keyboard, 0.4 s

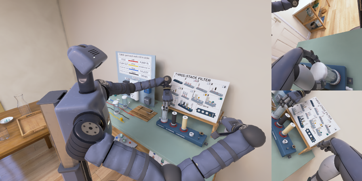R 425 481 516, 25 91 34, 11 -38 92, 96, tips 15 -12 123, 21 106 124, 4 106 125, -13 107 122, -28 104 102. L 213 574 923, 0 100 0, 12 0 99, 46, tips 17 -15 124, 24 -76 125, 7 -77 125, -10 -43 56, -22 -42 51. Base. Camera 742, -1 41 91, 100 3 0

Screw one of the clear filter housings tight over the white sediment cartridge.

L> z5 thumb 3 26 5 index 2 -15 2 middle 1 -15 3
